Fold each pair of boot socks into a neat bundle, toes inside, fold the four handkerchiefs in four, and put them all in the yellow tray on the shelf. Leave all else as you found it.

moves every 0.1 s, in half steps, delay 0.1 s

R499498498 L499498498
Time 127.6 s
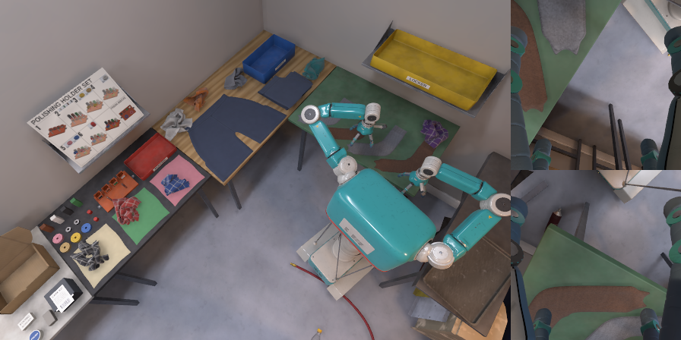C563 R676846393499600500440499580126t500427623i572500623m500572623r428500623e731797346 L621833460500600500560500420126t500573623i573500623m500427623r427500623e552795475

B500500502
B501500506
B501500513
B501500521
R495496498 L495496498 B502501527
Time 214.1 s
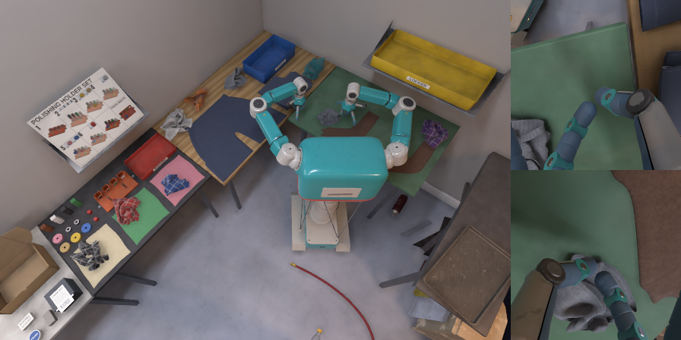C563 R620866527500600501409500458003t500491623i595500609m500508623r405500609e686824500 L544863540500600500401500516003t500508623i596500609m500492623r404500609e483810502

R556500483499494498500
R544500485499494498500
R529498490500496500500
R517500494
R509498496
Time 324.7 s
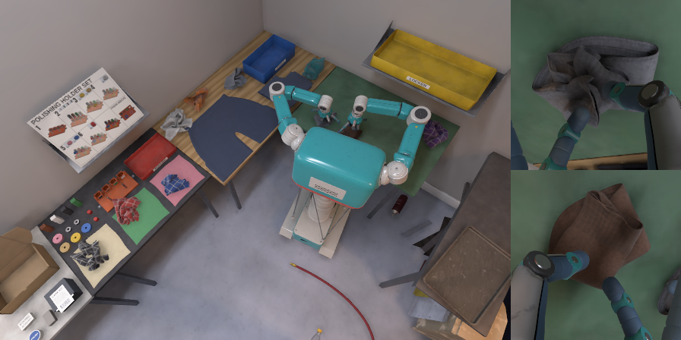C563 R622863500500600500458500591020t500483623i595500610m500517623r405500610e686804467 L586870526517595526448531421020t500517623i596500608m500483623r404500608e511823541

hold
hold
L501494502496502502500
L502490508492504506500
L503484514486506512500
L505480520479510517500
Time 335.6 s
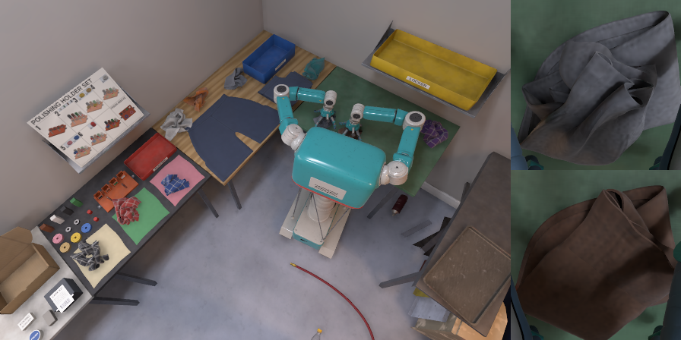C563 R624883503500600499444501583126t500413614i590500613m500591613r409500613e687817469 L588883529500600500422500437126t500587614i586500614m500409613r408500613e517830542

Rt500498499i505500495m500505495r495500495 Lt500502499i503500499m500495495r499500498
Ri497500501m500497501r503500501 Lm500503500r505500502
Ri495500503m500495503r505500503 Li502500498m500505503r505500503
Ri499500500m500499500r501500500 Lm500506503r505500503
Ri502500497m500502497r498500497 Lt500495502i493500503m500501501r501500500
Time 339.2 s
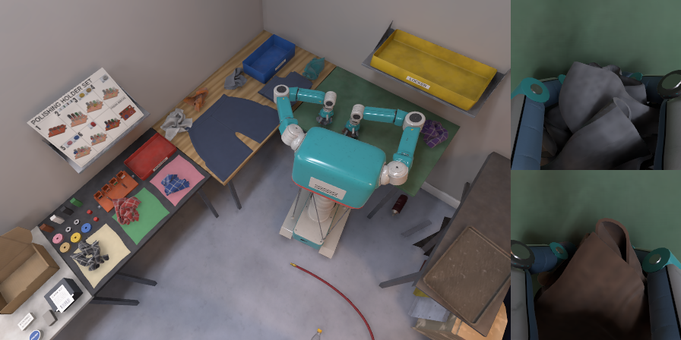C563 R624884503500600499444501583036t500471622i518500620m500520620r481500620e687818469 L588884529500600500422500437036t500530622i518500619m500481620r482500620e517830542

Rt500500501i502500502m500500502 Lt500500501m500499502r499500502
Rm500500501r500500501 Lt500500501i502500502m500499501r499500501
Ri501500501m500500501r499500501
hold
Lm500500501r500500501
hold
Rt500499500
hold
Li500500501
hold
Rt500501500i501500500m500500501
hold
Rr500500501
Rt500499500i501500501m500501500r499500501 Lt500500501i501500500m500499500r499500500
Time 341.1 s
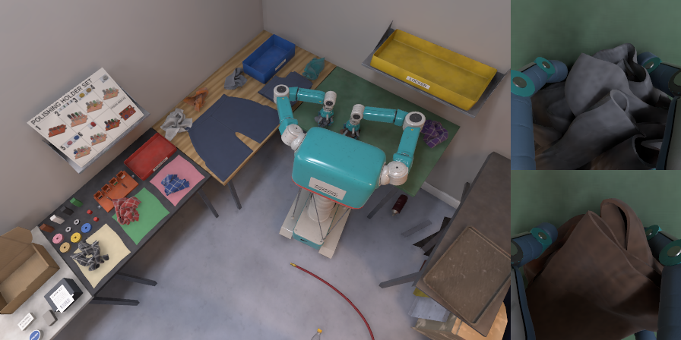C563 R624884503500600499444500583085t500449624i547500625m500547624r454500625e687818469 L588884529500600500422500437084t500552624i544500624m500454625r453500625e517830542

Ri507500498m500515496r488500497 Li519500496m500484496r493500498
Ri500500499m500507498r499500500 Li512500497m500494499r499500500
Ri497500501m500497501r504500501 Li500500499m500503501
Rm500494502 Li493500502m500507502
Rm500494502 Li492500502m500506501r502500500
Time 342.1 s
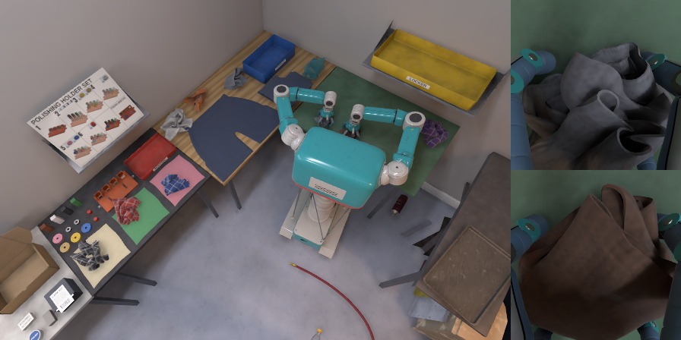C563 R624884503500600499444500583100t500444623i557500623m500557623r443500623e687818469 L588884529500600500422500437086t500549624i550500624m500449624r453500624e517830542

Lt500495499m500506499r504500499
hold
Lt500494500i497500500m500504500r503500500
Li498500500r502500500
Lm500503500r501500500
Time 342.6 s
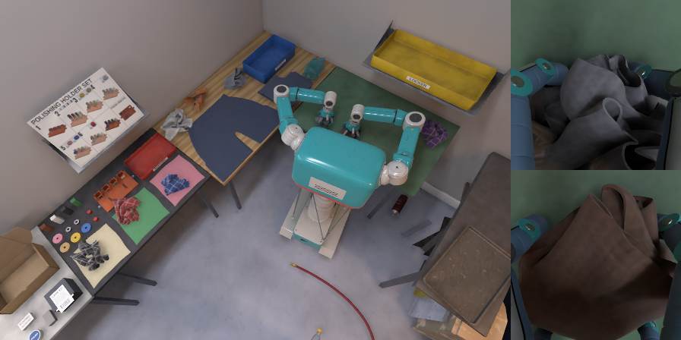C563 R624884503500600499444500583100t500444623i557500623m500557623r443500623e687818469 L588884529500600500422500437062t500538623i536500623m500462623r465500623e517830542

Rm500499500 Lt500498500
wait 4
Lm500501500
Li500500501r499500500
L497498499t500506501i506500501m500495501r493500501
Lt500517501i516500501m500485501r483500501
L499496498t500522500i522500500m500480500r478500500
Li521500499m500481499
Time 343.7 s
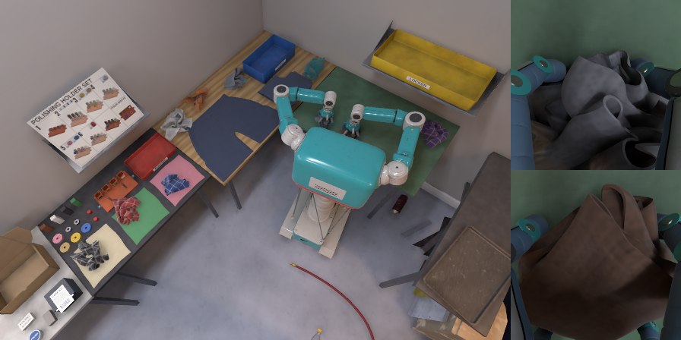C563 R624884503500600499444500583099t500444623i557500623m500557623r443500623e687818469 L588884529500600500422500437078t500547624i544500624m500455624r455500624e517830542

Li515500498
L500496500i505500499m500496499
hold
Li498500500m500501500
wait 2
Rm500501500
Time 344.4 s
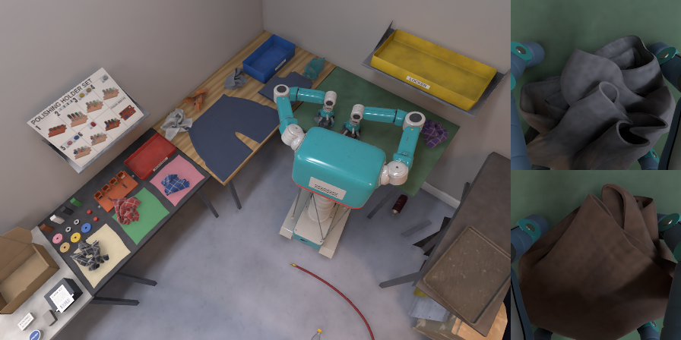C563 R624884503500600499444500583100t500444623i557500623m500557623r443500623e687818469 L588884529500600500422500437104t500558623i559500623m500441623r442500623e517830542

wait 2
L499492498t500505500i505500501m500496500r495500500
L499486498t500513500i513500501m500487500r487500500
L499474498t500511500i513500500m500487500r487500500
L499462498
L499450498t500503500r497500500
L500444500
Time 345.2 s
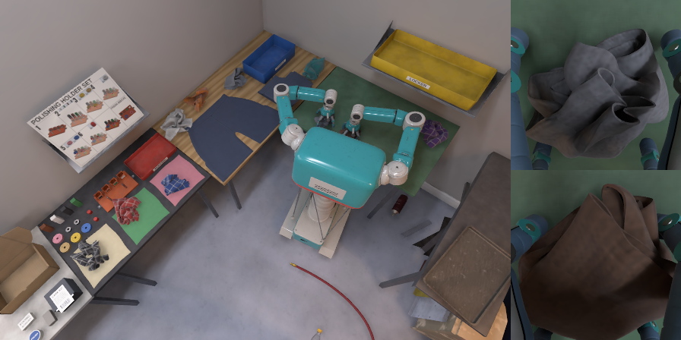C563 R624884503500600499444500583100t500444623i557500623m500557623r443500623e687818469 L588879529500600500422500437126t500571623i572500623m500428623r428500623e517828542

Rm500499500 L499438503
L499438507
L497440513
L496442515
L496450515
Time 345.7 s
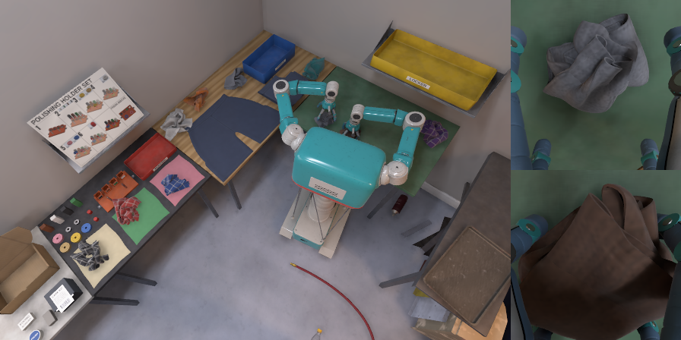C563 R624884503500600499444500583100t500444623i557500623m500557623r443500623e687818469 L588864531500600500422500437126t500573623i573500623m500427623r427500623e517820542

L498460514
L498472510
Rm500501500 L498480505
L498490501
hold
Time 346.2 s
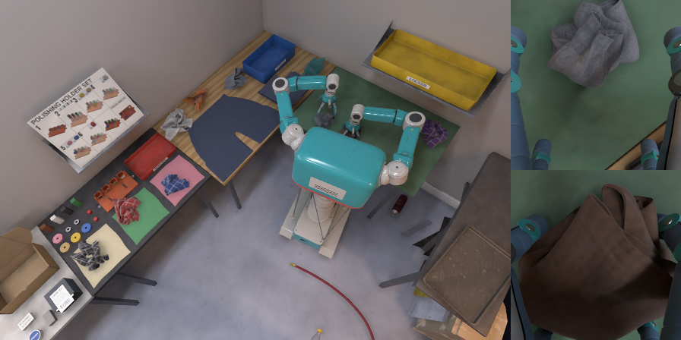C563 R624884503500600499444500583099t500444623i557500623m500556623r443500623e687818469 L587855534500600500422500437126t500573623i573500623m500427623r427500623e517815542

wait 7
Rm500499500
hold
hold
hold
Lt500499500i499500501m500501501r501500500
Lt500483506i490500504m500509504r507500503
Lt500455509i478500508m500522508r526500508
Lt500431500i460500508m500540508r544500508
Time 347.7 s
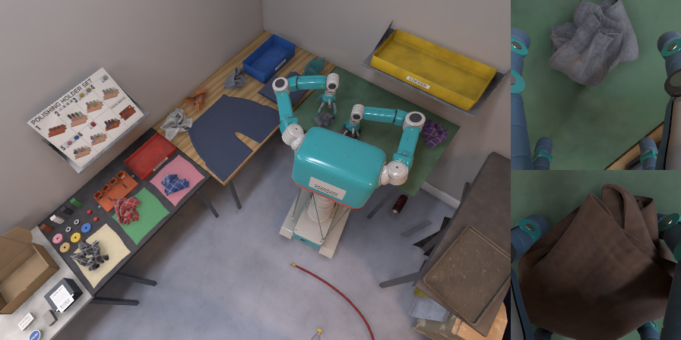C563 R624884503500600499444500583099t500444623i557500623m500557623r443500623e687818469 L587855534500600500422500437117t500562627i568500625m500432625r431500625e517815542

Rm500500501 Lt500422480i453500504m500547504r546500504
Li465500501r530500501
hold
Li489500498m500511498r508500499
Lt500499498i466500483m500532487r534500484
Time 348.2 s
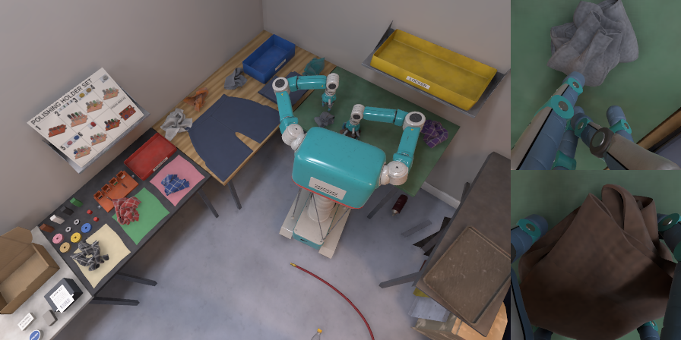C563 R624884503500600499444500583099t500444623i557500623m500556624r443500623e687818469 L587855534500600500422500437000t500481614i521500631m500475632r477500631e517815542

Rm500501499 Lt500507501i446500436m500559437r556500434
Lt500515500i474500398m500538396r528500395
Lt500516497i502500395m500512389r498500392
Li503500397
Lt500512502i504500398r496500395
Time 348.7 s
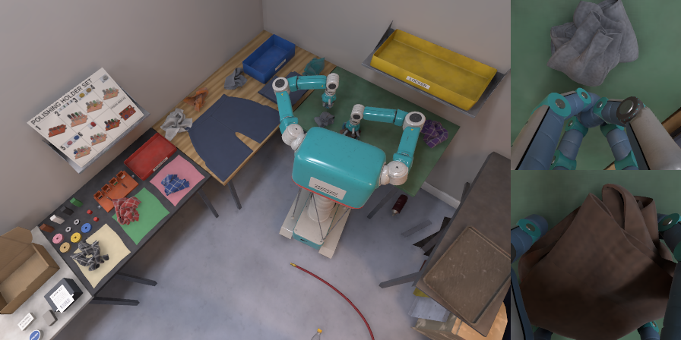C563 R624884503500600499444500583100t500444623i557500623m500557623r443500623e687818469 L587855534500600500422500437000t500494609i502500619m500493624r497500621e517815542

Lm500502396r495500397
Lt500508506i504500403r494500400
Lt500510510i505500405m500501402r493500403
Lt500511513i505500408r493500406
L501500497t500511515i506500410m500497409r493500408
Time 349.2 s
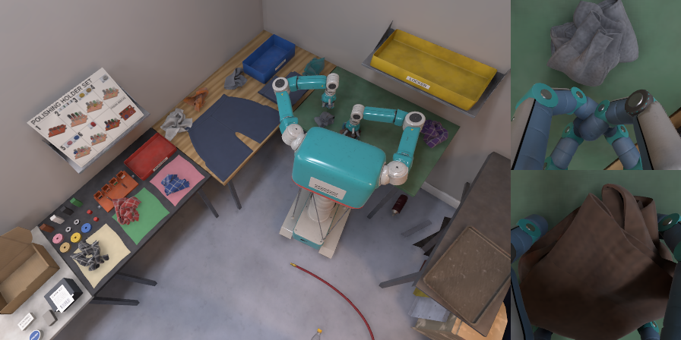C563 R624884503500600499444501583100t500444623i557500623m500557623r443500623e687818469 L587855534500600500422500437000t500494598i504500608m500494609r496500608e517815542

L502506495t500511516i506500411r493500409
L502514490m500497411r492500410
L502522486t500511517i506500412m500496411
L505530484499500498500i507500412m500496412
L505536484i507500413m500495412r491500411e503512501
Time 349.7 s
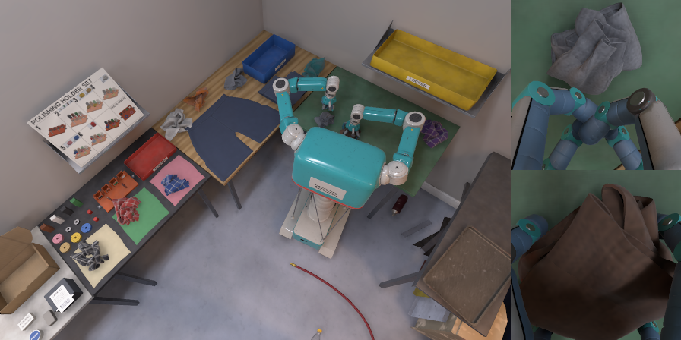C563 R624884503500600499444501583100t500444623i557500623m500557623r443500623e687818469 L588859532500600500422500437000t500495595i504500605m500494606r496500605e518817542

L504542485t500510517e503516501
L501542488
L500544491t500509516m500494412
L499542494t500508516
L500536496t500509517r496500411
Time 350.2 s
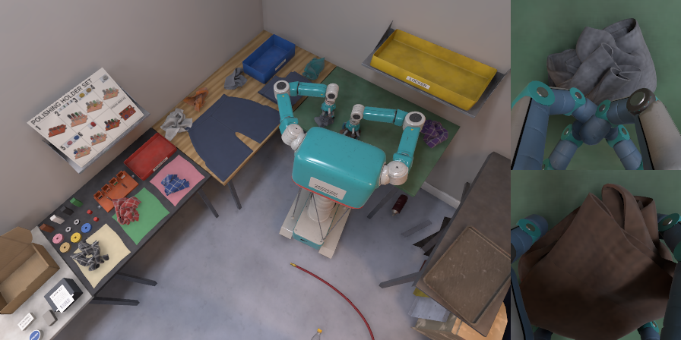C563 R624884503500600499444501583100t500444623i557500623m500557623r443500623e687818469 L589871529500600500422500437000t500495594i504500605m500494606r495500605e518822542

L499528498t500508516r494500412
L499518498t500509518i505500413m500496412r495500412
L499510498t500508516i504500413m500497412r496500412
L499504498t500508518i503500414m500498412r497500412
Lr498500412
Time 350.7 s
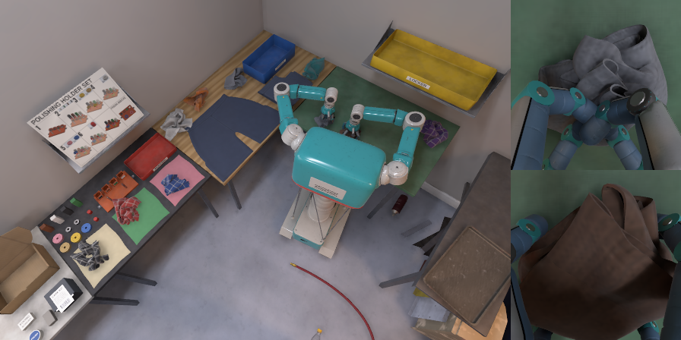C563 R624884503500600499444501583100t500444623i557500623m500557623r443500623e687818469 L589877529501600499422500437000t500495594i504500605m500494606r495500605e518826542

Lt500508519i502500414m500499412
Lt500508518r499500412
Lt500509519i501500414m500500412
L499498498r500500412
L499502498t500509519
L499506498i500500414m500501412
L499508498
L499506498r501500412
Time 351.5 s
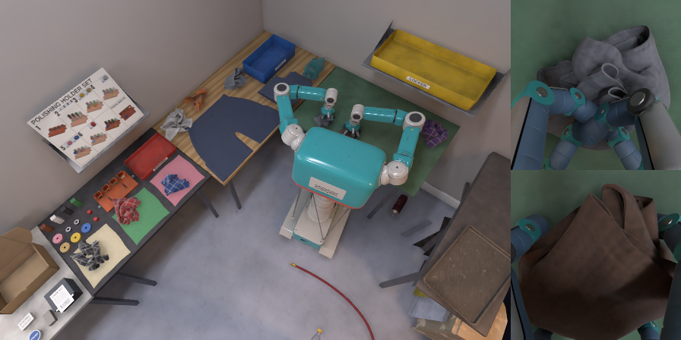C563 R624884503500600499444501583100t500444623i557500623m500557623r443500623e687818469 L589878529501600499422500437000t500494594i504500605m500494606r495500605e518827542

L500506500t500510519
L500506500t500510520
L499508498
L499508498
L499506498
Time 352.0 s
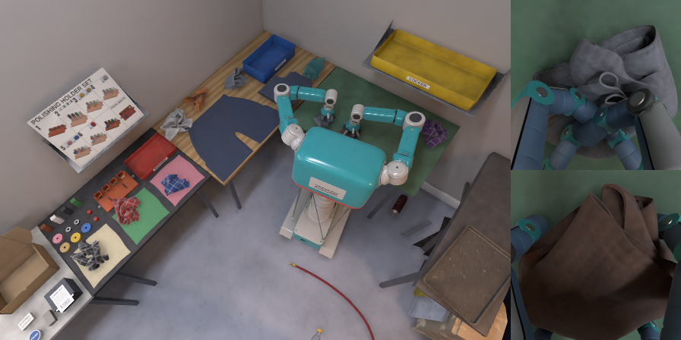C563 R624884503500600499444501583100t500444623i557500623m500557623r443500623e687818469 L589881529500600499422500437000t500492595i504500604m500494606r495500605e518828542

L499506498r501500413
L499506498t500511518
L499506498t500511518m500504413
L499506498i495500415
L499508498i497500416r499500413
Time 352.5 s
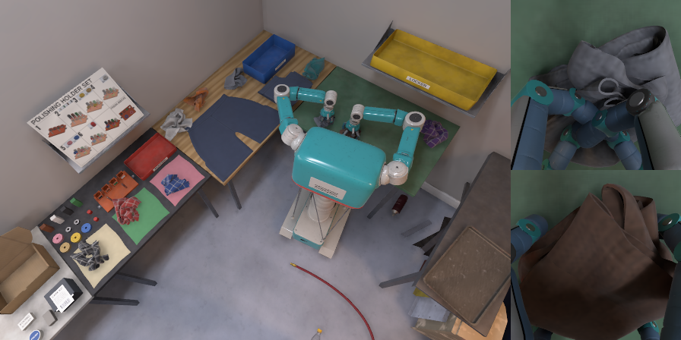C563 R624884503500600499444501583100t500444623i557500623m500557623r443500623e687818469 L589883529501600499422500437000t500491594i505500603m500493605r495500603e518830542

L499508498m500500412r501500414
L499508498i499500416m500490409r499500413
L499508498i507500412m500486411r494500411
L499506498i514500412m500486413r485500410
Li514500414m500485414r484500411
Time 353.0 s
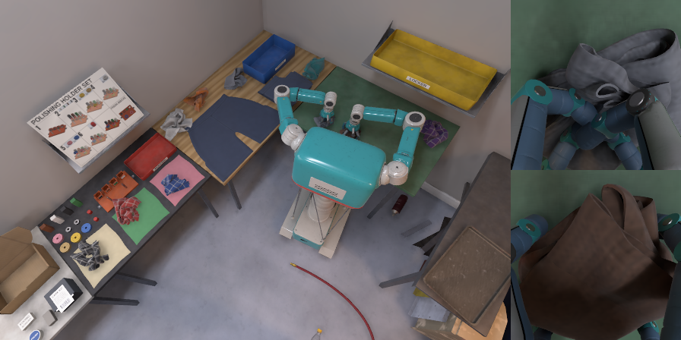C563 R624884503500600499444501583100t500444623i557500623m500557623r443500623e687818469 L589886529501600500422500437000t500491593i505500602m500493604r495500602e518831542

Li517500416m500486414r484500414
Li515500416m500485414r484500413
Lt500512522i517500416m500486414r482500415
Lt500510522i515500416r483500415
Lt500510522i517500416m500485414r484500414
Lt500512525i515500416m500486414r482500415
Lt500514527i514500414m500487412r482500414
Lt500517528i516500415m500485414r483500415
Lt500516528i515500415m500486414r484500413
Lt500511523i516500416m500485414r482500415
Lt500510522i515500416m500486414r483500415
Li516500416r484500414
Lt500510521i515500416m500485414r482500415
Lt500511522i516500416m500486414r482500414
Lt500510521i515500416m500487412r483500415
Li514500414m500485414r484500413
Lt500511523i516500415m500486414r482500415
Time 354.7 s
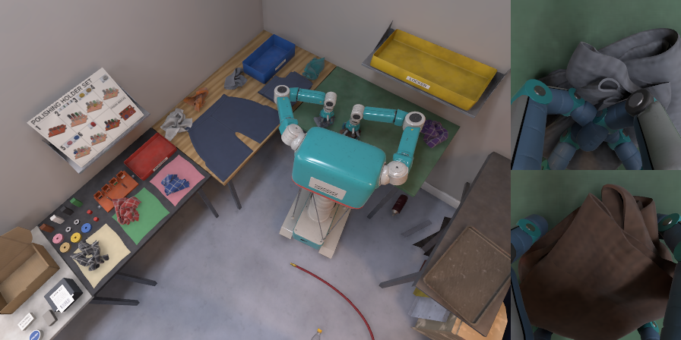C563 R624884503500600499444501583100t500444623i557500623m500557623r443500623e687818469 L589886529501600500422500437000t500492591i505500602m500493603r495500602e518831542

Lt500513525i515500415m500487412r483500415
Lt500515527i516500416m500485414r484500414
Lt500517529i515500416m500486414r482500415
Lt500514526i516500416m500485414r482500414
Lt500511522i515500416r483500415
Lt500510522i516500416m500487414r484500413
Lt500510521i515500416m500485414r482500415
Lt500510522i514500414m500486414r483500415
Lt500510521i516500416m500487414r484500414
Li515500416m500485414r482500415
Li516500416m500486414r482500414
Li515500416m500487414r483500415
Li516500416m500485414r484500413
Li515500416m500486414r482500415
Li516500416m500487414r483500415
Li515500416m500485414r484500414
Li514500414m500486414r482500415
L498494501i516500416m500487414r482500414
L498484501t500511522i515500416m500485414r484500415
L499468498501500502500t500510522i516500416r485500413
L501452497t500510522i510500416m500486414r484500415
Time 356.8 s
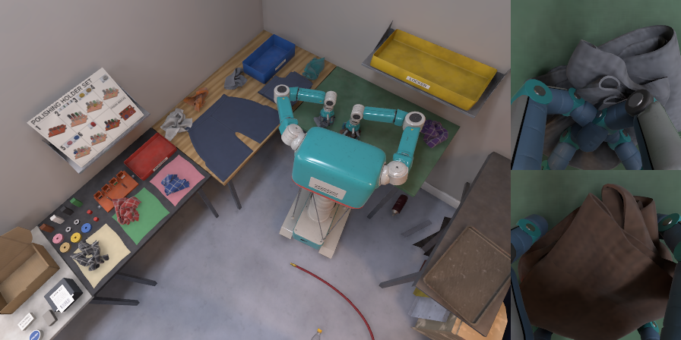C563 R624884503500600499444501583100t500444623i557500623m500557623r443500623e687818469 L589884529500600500422500437000t500492591i505500601m500493603r495500602e518830542

L500438496i502500416m500498412r497500415
L496430493i498500418m500501414r501500415
L495434487i499500417m500504416r499500415
L495444485i497500418m500505415r500500415
L495460487i495500417m500503415r502500416
